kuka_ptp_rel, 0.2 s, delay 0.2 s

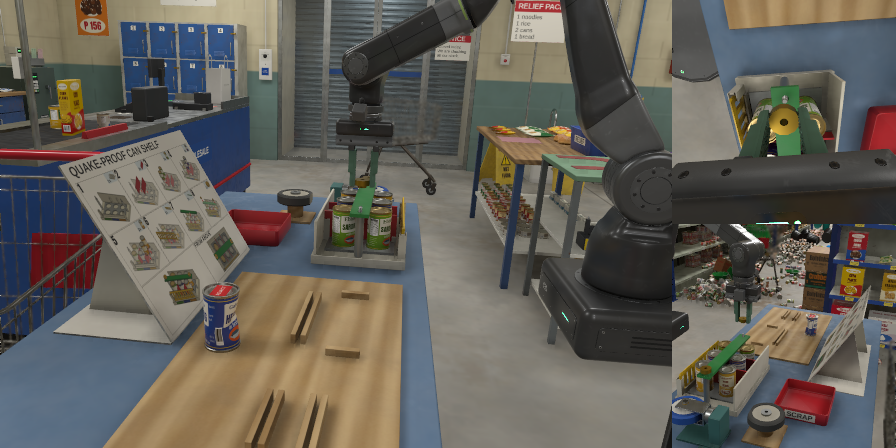R joints 10 34 84 0 62 -100, 537 -151 188, 0 0 -100, 100 0 0, 29. Torso joints 503. Base. Camera 487 913 419, 9 -95 -29, -99 -11 4

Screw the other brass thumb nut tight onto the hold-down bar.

PTP_REL {A1 0.02, A2 1.24, A3 0.85, A4 0.00, A5 -2.09, A6 -0.02}
GRIP(0.1)
